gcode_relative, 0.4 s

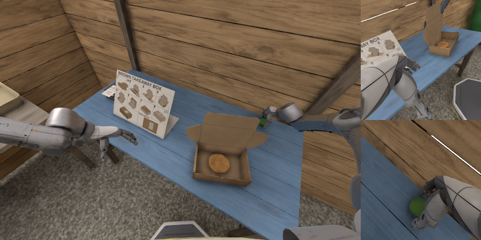R 713 -565 37, 2 7 -100, 94 -33 0, 75, tips 11 6 134, 25 97 135, 6 97 135, -11 97 131. L 447 235 199, -30 -14 -94, -65 75 10, 104, tips 8 16 131, 26 -121 131, 7 -124 134, -12 -114 129. Base. Camera 133 -5 764, 64 -3 -76, -5 -100 0

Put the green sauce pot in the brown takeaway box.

T1 G91 G1 X-0.7 Y-0.6 Z-14.5 A0.0 B0.0 C0.0 S74.8
T2 M100 (thumb) 0.2 0.4 -0.4
T2 M100 (index) 0.0 0.1 0.1
